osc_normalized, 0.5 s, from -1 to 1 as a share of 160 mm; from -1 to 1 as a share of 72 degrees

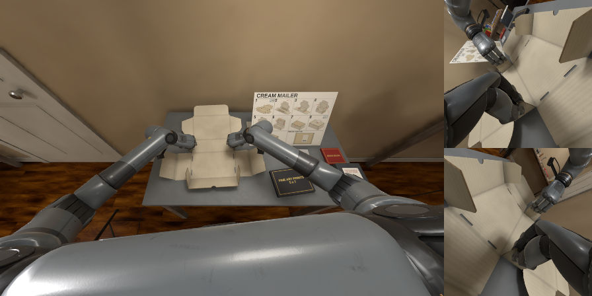R 548 -121 845, 34 -5 -94, 6 100 -3, 0, tips 16 40 123, 24 52 124, 6 53 124, -13 53 121. L 561 123 847, 35 2 -94, 3 100 3, 0, tips 16 -37 122, 24 -50 124, 6 -51 124, -13 -51 122. Base. Head -6 58. Camera 115 -7 1524, 53 -5 -85, -10 -99 0

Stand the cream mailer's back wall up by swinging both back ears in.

[-0.164, 0.043, -0.057, -0.006, -0.112, 0.011, 1.00, 0.000, 0.000, 0.000, 0.000, 0.000, 0.000, 0.000, 0.000, 0.000, 0.000, 0.000, 0.000, -0.185, 0.043, -0.059, -0.001, -0.116, 0.012, 0.99, 0.000, 0.000, 0.000, 0.000, 0.000, 0.000, 0.000, 0.000, 0.000, 0.000, 0.000, 0.000, 0.000, 0.000, 0.000, 0.000, 0.000]
